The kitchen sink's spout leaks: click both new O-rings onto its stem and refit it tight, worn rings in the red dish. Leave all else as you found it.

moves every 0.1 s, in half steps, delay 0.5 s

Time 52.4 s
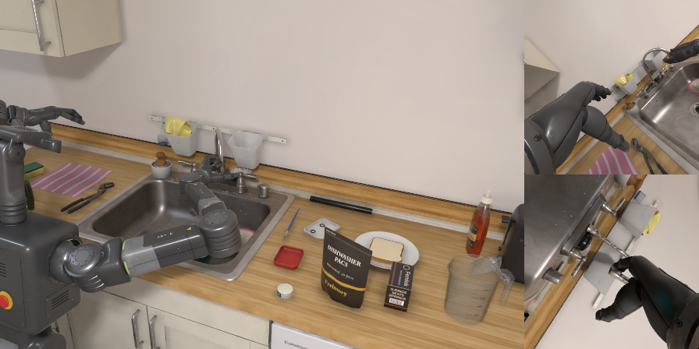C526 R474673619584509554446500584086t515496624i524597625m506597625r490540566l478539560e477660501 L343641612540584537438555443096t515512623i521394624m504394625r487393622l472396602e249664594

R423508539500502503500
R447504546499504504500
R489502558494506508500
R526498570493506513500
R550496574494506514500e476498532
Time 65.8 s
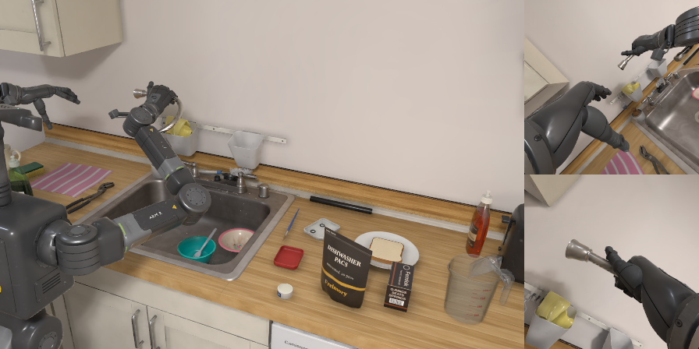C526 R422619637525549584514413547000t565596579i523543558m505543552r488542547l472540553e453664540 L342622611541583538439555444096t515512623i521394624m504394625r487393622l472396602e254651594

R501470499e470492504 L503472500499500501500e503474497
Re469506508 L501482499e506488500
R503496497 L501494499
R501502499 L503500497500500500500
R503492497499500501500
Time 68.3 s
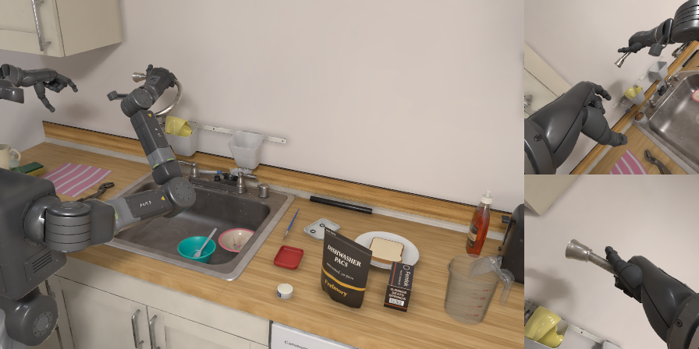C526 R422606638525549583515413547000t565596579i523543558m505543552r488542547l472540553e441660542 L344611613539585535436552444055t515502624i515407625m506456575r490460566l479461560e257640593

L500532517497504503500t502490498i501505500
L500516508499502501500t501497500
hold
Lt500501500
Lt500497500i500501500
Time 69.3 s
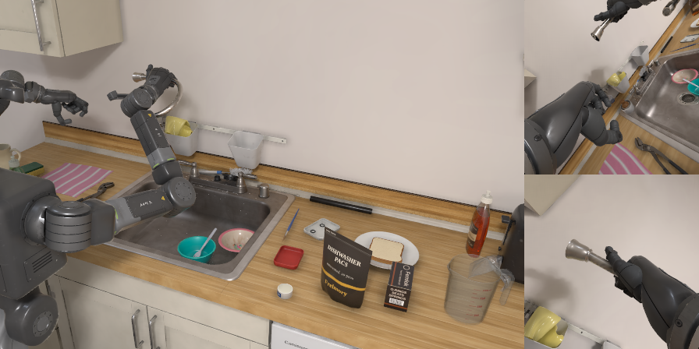C526 R422606638525550583515413547000t565596579i523543558m505543552r488542547l472540553e441660542 L347634627531593520422537450017t517477606i518433607m506456575r490460566l479461560e256651592

L501496496r500500501l500500501
hold
hold
B499499500
B493493498
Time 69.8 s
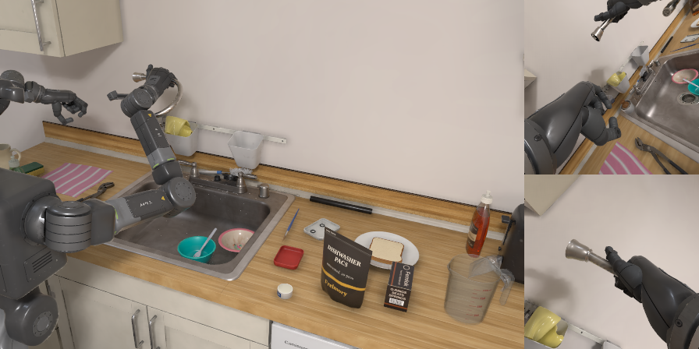C526 R422606638525549583515413547000t565596579i523543558m505543552r488542547l472540553e441660542 L347634627531593521422538450009t517471605i518438606m506456572r490460565l479461559e256651592

B482484495
B471473491
B462466488
B458462488
B459463488
B464467489
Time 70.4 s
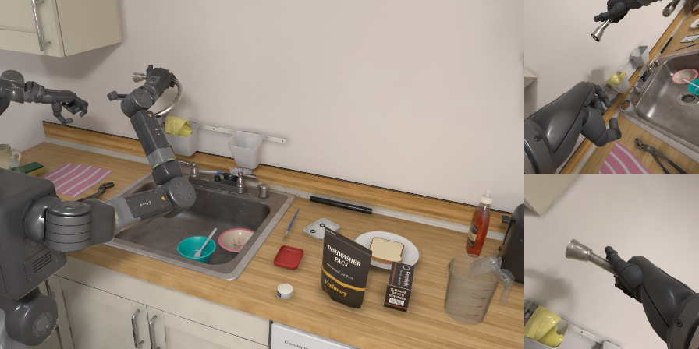C526 R422607638525550583515413548000t565596579i523543558m505543552r488542547l472540553e441660541 L347635626532593520422537450013t517473606i517433608m506456574r490460566l479461560e257651591

B473475492
B483485495
B495494498
B501494498
B504487496
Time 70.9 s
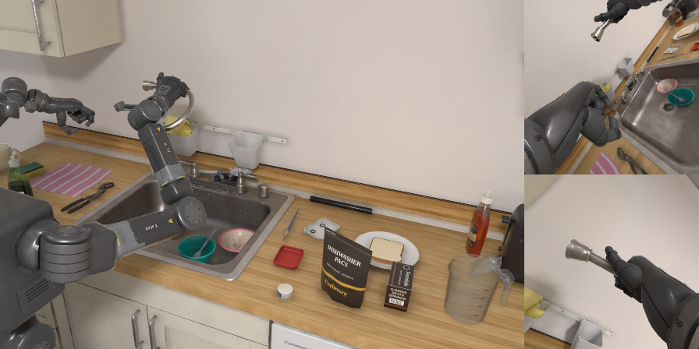C526 R436606611528549582517413546000t565596579i523543558m505543552r488542547l472540553e452660512 L361633602532593520420538453013t517473606i517433608m506456574r490460566l479461560e270651570

B505478492
R516496485499502501500 B506469489
B506460486
B508453485
B509447483
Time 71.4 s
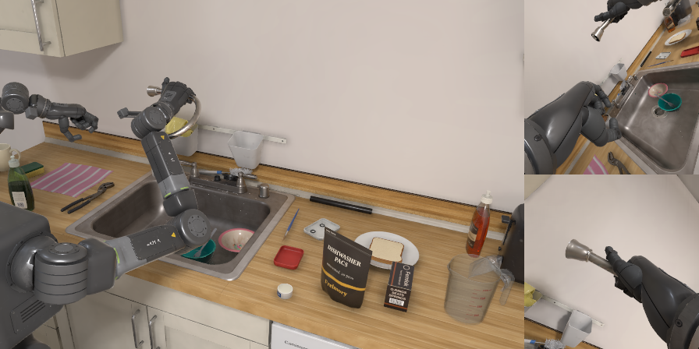C526 R443606596530549582517413546000t565596579i523543558m505543552r488542547l472540553e457660500 L368634589532593519419538454013t517473606i517433608m506456574r490460566l479461560e276651561

B510443481
B511439479
B511436478
B511434478
B512431477
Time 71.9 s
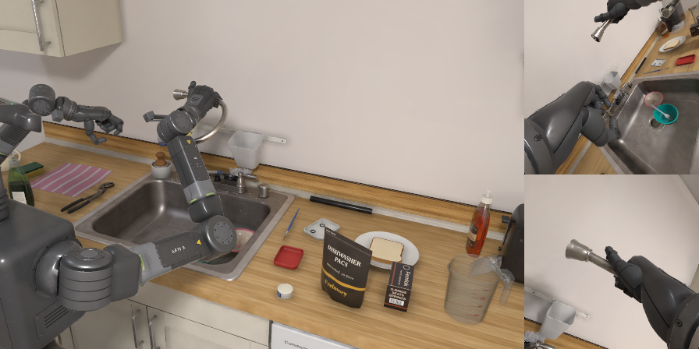C526 R467606588534550580520413546000t565596579i523543558m505543552r488542547l472540553e476660490 L391634584533593517417538458013t517473606i517433608m506456574r490460566l479461560e298651560

B512431477
B511432477
B511435478
R494494497 B511438479
B510442480
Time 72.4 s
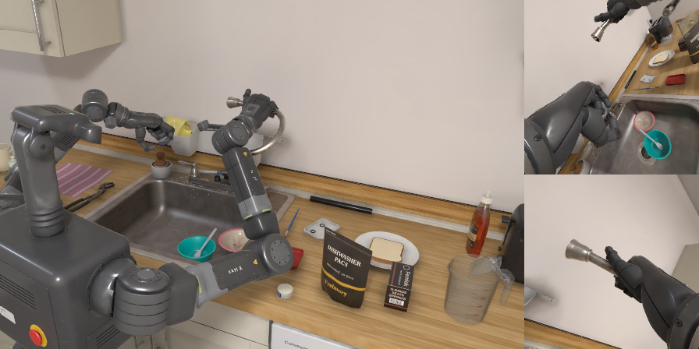C526 R509607570540550577523413544000t565596579i523543558m505543552r488542547l472540553e510660472 L433634572534593515414537464013t517473606i517433608m506456574r490460566l479461560e338651554

B509447482
B509452484
B508459486
B506468489
B504476492
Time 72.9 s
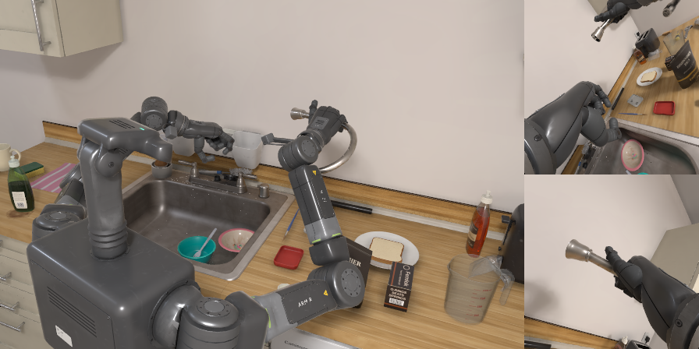C526 R552606545546550573527413542000t565596579i523543558m505543552r488542547l472540553e545659448 L477634554535593512412537472013t517473606i517433608m506456574r490460566l479461560e380651544

B503484495
B502492497
B505494497
B513486494
B524475490
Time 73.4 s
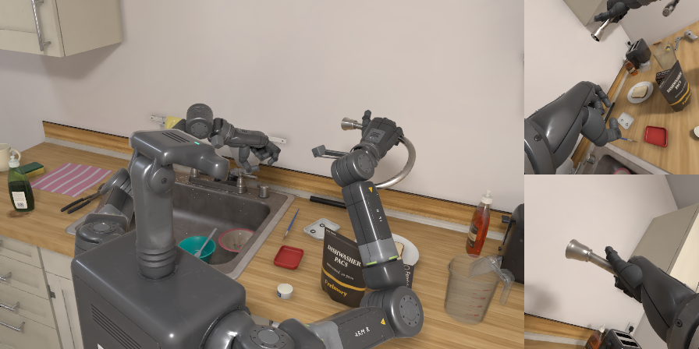C526 R582606527550550571529413540000t565596579i523543558m505543552r488542547l472540553e568659430 L507634539536593510410537477013t517473606i517433608m506456574r490460566l479461560e409651536

B533466486
B536462484
B532466486
B523475490
B511489495
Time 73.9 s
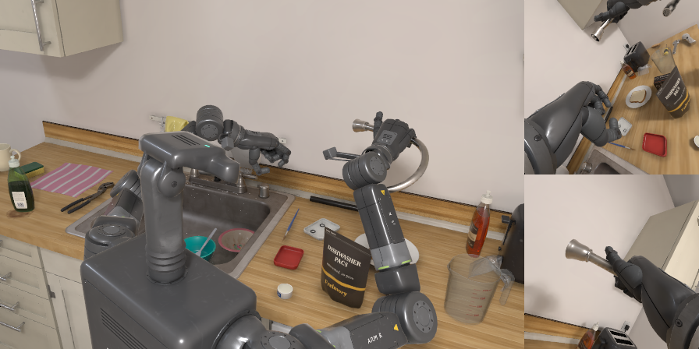C526 R586606523551549570529413540000t565596579i523543558m505543552r488542547l472540553e575659426 L511634537537593509410538478013t517473606i517433608m506456574r490460566l479461560e418651535

hold
hold
hold
hold
hold
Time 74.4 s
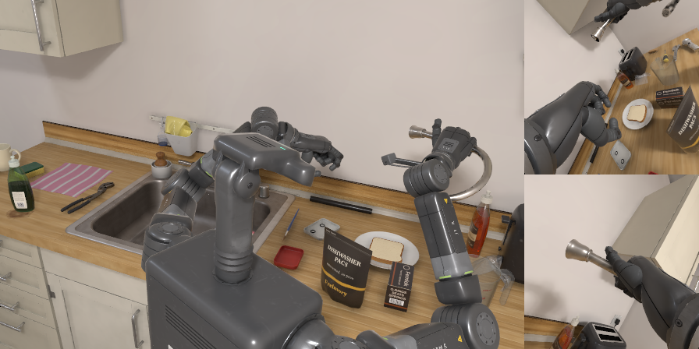C526 R620608518554551567533414539000t565596579i523543558m505543552r488542547l472540553e599659421 L546635535536593507409537483013t517473606i517433608m506456574r490460566l479461560e448651537

hold
hold
hold
hold
hold
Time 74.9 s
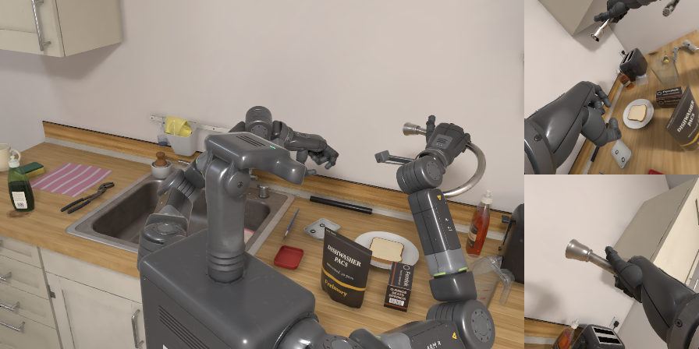C526 R616605517555549567531413538000t565596579i523543558m505543552r488542547l472540553e599659422 L543634535537592507409538483013t517473606i517433608m506456574r490460566l479461560e448651537

R499506493503498506500 L507496490500502500500
R493518487508494511500 L513492479500506500500
R483536477517490520500 L519486465500512500500
R476550470525486529500 L526482452501516499500
R469564466532484536500 L532478441501518499500
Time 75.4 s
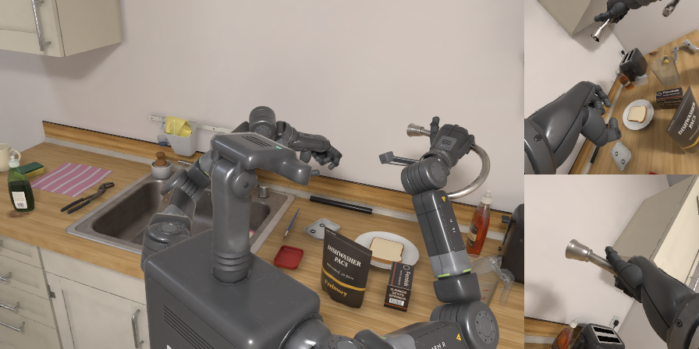C526 R618606517555550567532413538000t565596579i523543558m505543552r488542547l472540553e600659421 L545634535537593507409538483013t517473606i517433608m506456574r490460566l479461560e448651537

R467572463536480540500 L538476435501520499500
R464578463536478543500 L538474435500522497500
R462580461536478543500e440612453 L538476435500522497500
R461580463538478541500e426608450 L538476435500522497500
R461580463538480541500e424598440 L538476433500522500500
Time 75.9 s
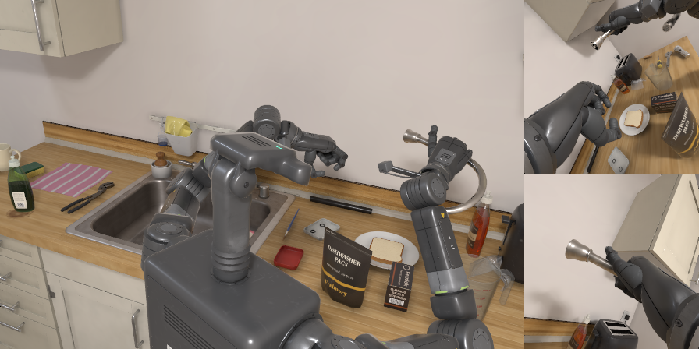C526 R615613514544548576541414530000t565596579i523543558m505543552r488542547l472540553e598670418 L548632529538593504408538490013t517473606i517433608m506456574r490460566l479461560e453650538

R461580466538480541500e424584434 L536474434500522500500
R462580467538478541500e424572431 L538476435500522497500
R464576471533480537500e416562442 L539476437500520497500
R466562474529482533500e414550458 L540480438500520497500
R476544481521488524500 L543488444500516497500
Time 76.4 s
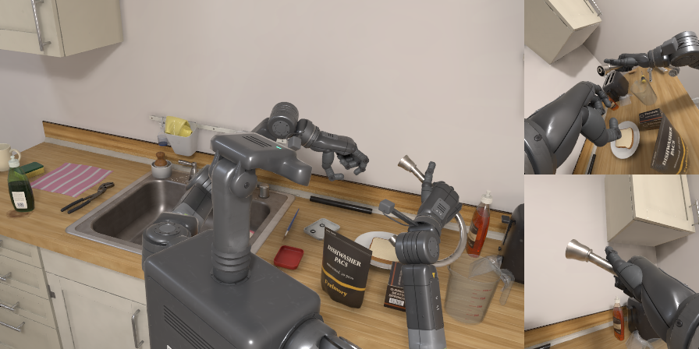C526 R604633506513528595566426513000t565596579i523543558m505543552r488542547l472540552e584700407 L559626513539592497408539508013t517473606i517433608m506456574r490460566l479461560e467647537

R486528489513492516500 L546502455500512497500
R492512494 L548512467501508499500
L544520476
L534516483
R499496499 L520510489
